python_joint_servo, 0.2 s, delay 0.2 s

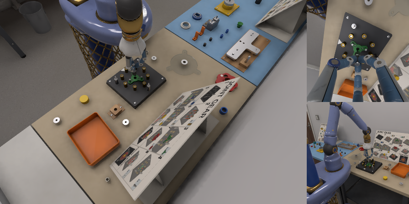R joints 0 16 -29 131 12 36 -30, 356 -147 965, -1 -1 -100, 99 -13 -1, 5, tips 0 -11 146, 8 4 145, -10 6 145. Torso joints 584. Base. Camera 716 -445 1517, -30 36 -88, 73 68 3
arm.servo_j([-0.008, 0.281, -0.509, 2.287, 0.215, 0.626, -0.527])
arm.gripper.move(0.005)
arm.move_thumb(0.000, -0.011, 0.146)
arm.move_index(0.008, 0.004, 0.145)
arm.move_middle(-0.010, 0.006, 0.145)
torso.move(0.584)
base.move(0.000, 0.000, 0.000)

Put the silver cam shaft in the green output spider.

arm.servo_j([0.005, 0.318, -0.488, 2.305, 0.235, 0.570, -0.555])
arm.gripper.move(0.011)
arm.move_thumb(0.000, 0.008, 0.134)
arm.move_index(-0.014, -0.008, 0.128)
arm.move_middle(0.014, -0.008, 0.128)
